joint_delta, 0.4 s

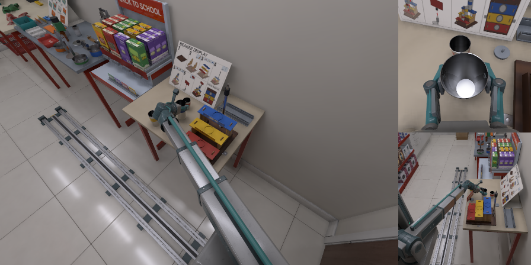R joints -69 82 151 151 -53 -55 -107, 503 754 907, 79 23 -57, 28 -96 0, 54. Torso joints 658. Base. Camera 11 217 1638, 45 37 -81, 64 -77 0

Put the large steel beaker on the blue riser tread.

R508573489489530436450490 B500500500
